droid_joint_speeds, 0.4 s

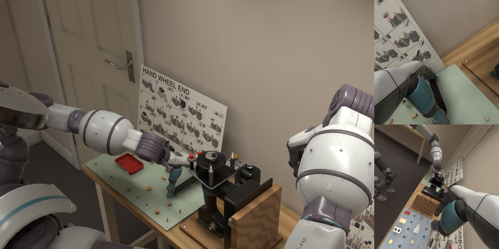R joints 126 65 -79 89 116 -94 -55, 686 -416 1167, -2 -17 -99, 10 98 -17, 4, tips 22 40 153, 24 76 155, 8 54 93. L joints 94 46 -87 112 33 -70 75, 725 119 793, 1 0 -100, -100 0 -1, 113, tips 21 10 153, 34 -123 155, 9 -125 155. Torso joints 423. Base. Camera -111 -908 1948, 53 63 -56, 75 -67 -4

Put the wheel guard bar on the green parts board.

[0.00, 0.00, 0.00, 0.00, 0.00, 0.00, 0.00, 0.97, 0.000, 0.000, 0.000, 0.000, 0.000, 0.000, 0.000, 0.000, 0.000, -0.03, -0.01, 0.00, -0.02, -0.03, 0.02, 0.01, 0.17, 0.000, 0.000, 0.000, 0.000, 0.000, 0.000, 0.000, 0.000, 0.000, 0.000, 0.000, 0.000, 0.000]
